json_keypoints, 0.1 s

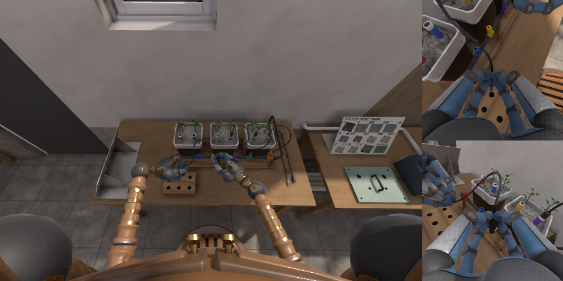R 544 -31 244, 73 61 -31, 42 -76 -49, 13, tips 0 -11 179, 12 3 179, 2 22 177, -21 -3 176. L 516 151 180, 39 -58 -72, -45 -80 40, 4, tips 0 9 179, 13 -2 180, 5 -15 176, -12 2 175. Base. Head 0 57. Camera 102 0 1116, 54 0 -84, 0 -100 0
{"right": {"points": [456.0, -104.1, 281.5, 536.8, -18.6, 252.6, 550.9, -44.0, 236.2], "thumb": [0.0, -10.7, 178.8], "index": [11.7, 3.3, 179.1], "middle": [2.1, 22.3, 176.8], "ring": [-21.2, -3.3, 176.3]}, "left": {"points": [469.2, 220.6, 266.0, 510.7, 141.7, 184.7, 521.5, 161.1, 175.0], "thumb": [0.0, 9.0, 179.2], "index": [12.9, -1.7, 180.2], "middle": [5.0, -14.9, 175.6], "ring": [-12.5, 2.2, 175.2]}, "base": [0.0, 0.0, 0.000], "head": [0.000, 0.999]}

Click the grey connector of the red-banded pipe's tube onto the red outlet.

{"right": {"points": [470.5, -51.7, 287.2, 561.8, 24.0, 266.3, 569.7, 8.9, 255.8], "thumb": [0.0, -1.2, 173.1], "index": [-3.3, 0.5, 169.9], "middle": [0.0, 13.7, 172.2], "ring": [-12.7, 0.0, 171.8]}, "left": {"points": [463.5, 257.9, 269.7, 515.4, 179.4, 194.6, 522.9, 195.7, 185.4], "thumb": [0.0, -20.4, 157.6], "index": [-31.3, -0.2, 144.9], "middle": [0.0, 18.0, 150.8], "ring": [18.1, -0.3, 151.4]}, "base": [0.0, -0.1, 0.000]}
